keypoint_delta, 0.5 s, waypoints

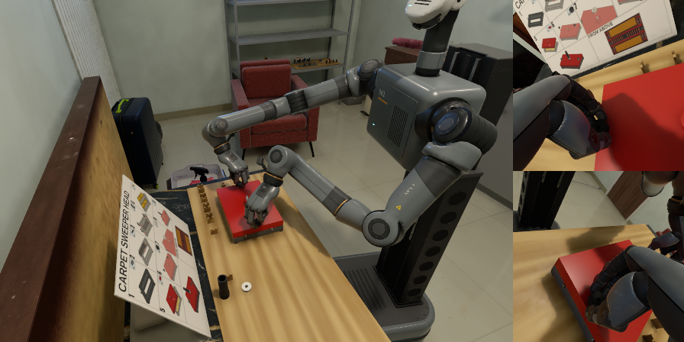R -86 670 921, 0 100 0, 75 0 -66, 17, tips 16 28 124, 25 61 124, 6 61 124, -13 40 61. L -15 670 709, 1 100 0, 67 -1 74, 16, tips 17 -31 123, 25 -63 124, 6 -64 125, -13 -42 58. Base. Camera 748, -2 56 83, 100 3 0

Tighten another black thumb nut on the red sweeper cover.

R499499498530501500473501505t502515496i499492498m500494498r500501497 L501499500496500471503500526t502485495i499506498m500508497r500499498 B500500500
